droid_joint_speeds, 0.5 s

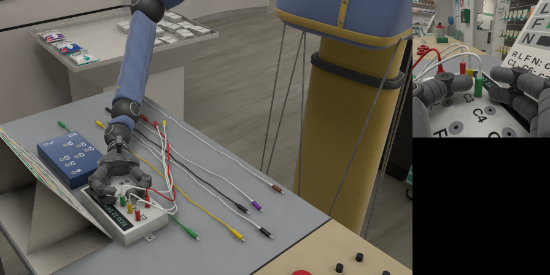R joints 30 46 -69 85 11 24 139, 827 -139 68, 61 79 -5, 79 -61 1, 21, tips 0 -23 159, 15 21 160, -15 21 160. Torso joints 927. Base. Camera 1382 607 836, -64 -55 -54, -67 75 3

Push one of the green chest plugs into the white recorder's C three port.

[-0.03, 0.07, 0.02, 0.06, 0.01, 0.01, 0.00, 0.86, 0.000, 0.000, 0.000, 0.000, 0.000, 0.000, 0.000, 0.000, 0.000, 0.000, 0.000, 0.000, 0.000]
